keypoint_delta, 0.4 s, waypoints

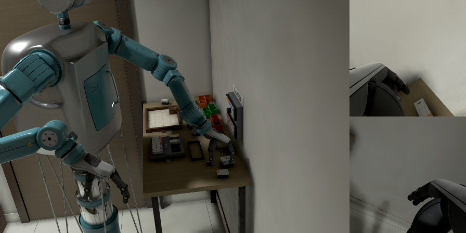R -242 604 796, 0 100 0, 98 0 -21, 96, tips 15 -12 123, 21 106 124, 4 106 125. L 121 774 1184, 0 96 -29, -100 0 -1, 34, tips 15 -13 124, 15 -81 125, 6 -43 74. Base. Camera 841, -4 43 90, 100 8 0

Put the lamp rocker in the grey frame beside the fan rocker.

R500500500 L498537490495500500504500500t500500500i500500500m500500500
